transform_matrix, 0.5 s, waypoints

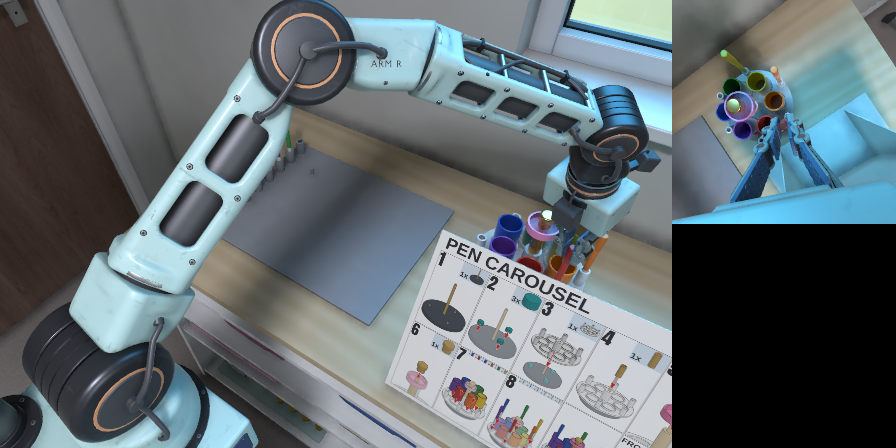R 591 -345 211, 24 -9 -97, -33 -94 1, 12. Base. Camera -7 -331 822, 53 40 -74, 57 -82 -4
matrix: 0.912 -0.333 0.240 0.591 -0.320 -0.943 -0.094 -0.345 0.257 0.009 -0.966 0.211; gripper: 0.012
base: 0.000 0.000 0.000

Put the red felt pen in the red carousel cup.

matrix: 0.912 -0.334 0.239 0.591 -0.320 -0.943 -0.094 -0.345 0.257 0.009 -0.966 0.176; gripper: 0.008
